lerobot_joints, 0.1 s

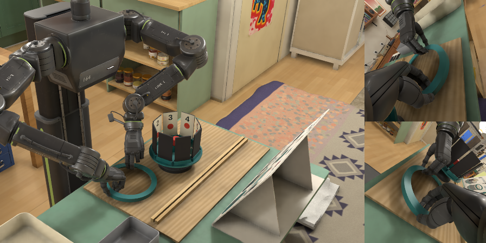R joints 91 70 -118 104 123 -45 -75, 423 -264 34, 0 0 -100, 7 100 0, 13, tips 13 27 104, 20 53 105, 6 53 106, -8 34 50, -18 33 45. L joints 87 6 -116 112 37 -54 80, 377 -127 35, 0 0 -100, -65 76 0, 13, tips 13 -26 104, 20 -51 105, 6 -51 106, -8 -34 51, -17 -33 47. Torso joints 759. Base. Camera 1185 -995 943, -48 70 -53, 81 59 4
{"right_j1.pos": 90.8, "right_j2.pos": 69.9, "right_j3.pos": -118.4, "right_j4.pos": 104.5, "right_j5.pos": 123.4, "right_j6.pos": -44.7, "right_j7.pos": -74.6, "right_grip.pos": 16, "right_thumb_x.pos": 12.6, "right_thumb_y.pos": 27.2, "right_thumb_z.pos": 104.2, "right_index_x.pos": 20.1, "right_index_y.pos": 52.7, "right_index_z.pos": 105.3, "right_middle_x.pos": 6.0, "right_middle_y.pos": 53.1, "right_middle_z.pos": 105.7, "right_ring_x.pos": -8.1, "right_ring_y.pos": 33.8, "right_ring_z.pos": 50.4, "right_little_x.pos": -17.6, "right_little_y.pos": 33.1, "right_little_z.pos": 45.3, "left_j1.pos": 87.4, "left_j2.pos": 6.2, "left_j3.pos": -115.8, "left_j4.pos": 111.6, "left_j5.pos": 36.7, "left_j6.pos": -53.6, "left_j7.pos": 80.1, "left_grip.pos": 16, "left_thumb_x.pos": 12.7, "left_thumb_y.pos": -25.6, "left_thumb_z.pos": 104.0, "left_index_x.pos": 19.6, "left_index_y.pos": -50.7, "left_index_z.pos": 105.4, "left_middle_x.pos": 5.9, "left_middle_y.pos": -51.3, "left_middle_z.pos": 105.7, "left_ring_x.pos": -8.0, "left_ring_y.pos": -33.9, "left_ring_z.pos": 51.4, "left_little_x.pos": -17.4, "left_little_y.pos": -33.1, "left_little_z.pos": 46.7, "t1.pos": 759.0, "forward.pos": 0.0, "left.pos": 0.0, "turn_left.pos": 0.0}

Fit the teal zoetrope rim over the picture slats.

{"right_j1.pos": 97.7, "right_j2.pos": 72.4, "right_j3.pos": -119.0, "right_j4.pos": 108.0, "right_j5.pos": 122.8, "right_j6.pos": -49.3, "right_j7.pos": -70.2, "right_grip.pos": 1, "right_thumb_x.pos": 14.4, "right_thumb_y.pos": 41.2, "right_thumb_z.pos": 99.4, "right_index_x.pos": 18.6, "right_index_y.pos": 44.6, "right_index_z.pos": 102.8, "right_middle_x.pos": 4.8, "right_middle_y.pos": 45.6, "right_middle_z.pos": 102.0, "right_ring_x.pos": -8.2, "right_ring_y.pos": 33.9, "right_ring_z.pos": 49.6, "right_little_x.pos": -17.4, "right_little_y.pos": 33.1, "right_little_z.pos": 44.0, "left_j1.pos": 92.6, "left_j2.pos": 7.2, "left_j3.pos": -112.7, "left_j4.pos": 114.9, "left_j5.pos": 43.0, "left_j6.pos": -54.9, "left_j7.pos": 78.8, "left_grip.pos": 0, "left_thumb_x.pos": 13.7, "left_thumb_y.pos": -39.1, "left_thumb_z.pos": 100.1, "left_index_x.pos": 18.4, "left_index_y.pos": -42.9, "left_index_z.pos": 102.6, "left_middle_x.pos": 5.2, "left_middle_y.pos": -43.2, "left_middle_z.pos": 102.4, "left_ring_x.pos": -8.1, "left_ring_y.pos": -33.9, "left_ring_z.pos": 49.8, "left_little_x.pos": -17.4, "left_little_y.pos": -33.1, "left_little_z.pos": 45.5, "t1.pos": 759.0, "forward.pos": 0.0, "left.pos": 0.1, "turn_left.pos": 0.0}
